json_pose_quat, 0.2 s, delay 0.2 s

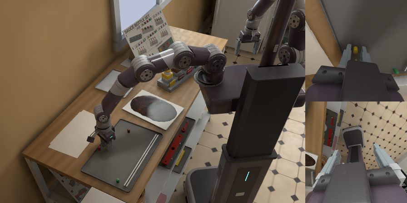R 334 -100 262, 0 0 -100, 0 -100 0, 94. L -50 682 31, -2 0 -100, -80 -60 2, 28. Base. Camera -969 575 1165, 73 -9 -68, -12 -99 0
{"right": {"position": [0.334, -0.100, 0.262], "rotation": [0.001, 1.000, 0.000, 0.000], "gripper": 0.094}, "left": {"position": [-0.050, 0.682, 0.031], "rotation": [0.005, 0.893, -0.449, -0.007], "gripper": 0.028}, "base": [0.000, 0.000, 0.000]}

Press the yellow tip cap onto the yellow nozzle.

{"left": {"position": [-0.050, 0.682, 0.023], "rotation": [0.002, 0.893, -0.449, -0.008], "gripper": 0.000}}
